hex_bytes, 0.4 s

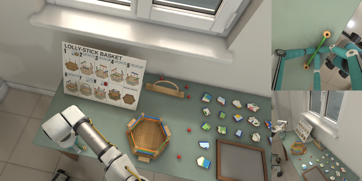R -240 957 200, 0 100 0, -26 0 -97, 7, tips 0 -10 200, 9 5 199, -7 5 200. Base. Camera 972, 5 88 47, 100 -6 0

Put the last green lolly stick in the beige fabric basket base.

8027FF78A800800800FA18007CC8027C97DC8077DA816802800800800
